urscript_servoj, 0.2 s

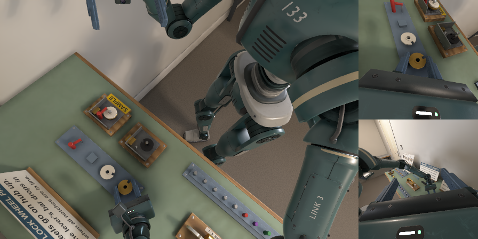R joints 40 -5 -6 110 86 -94 144, 410 26 438, -10 99 -9, 99 11 9, 110. L joints 42 57 -71 72 -42 52 -101, 475 269 30, 20 -79 -58, -97 -24 0, 43. Torso joints 506. Base. Camera 412 350 745, -17 -36 -92, -98 16 12
servoj([0.6974, -0.0849, -0.0972, 1.9143, 1.4951, -1.6378, 2.5220]) # right
rq_move(0) # right
servoj([0.7284, 1.0000, -1.2311, 1.2498, -0.7308, 0.9054, -1.7632]) # left
rq_move(155) # left
set_torso([0.506])
set_base([0.000, 0.000, 0.0000])

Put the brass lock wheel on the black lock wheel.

servoj([0.6970, -0.0849, -0.0972, 1.9156, 1.4952, -1.6379, 2.5225]) # right
servoj([0.7184, 1.0718, -1.2334, 1.3922, -0.7379, 0.7929, -1.6715]) # left
rq_move(178) # left
